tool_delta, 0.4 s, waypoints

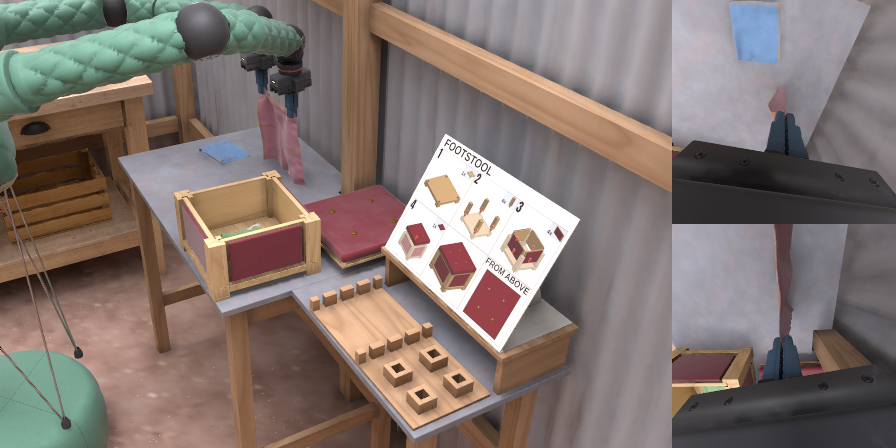R -120 861 1967, 1 100 0, 77 -1 64, 2. L -217 862 2147, 2 100 1, 86 -3 51, 2. Base. Camera 1103, 0 53 85, 100 -1 0

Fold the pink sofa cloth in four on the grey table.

R507460515495499495499 L502461515491499500498 B500500500
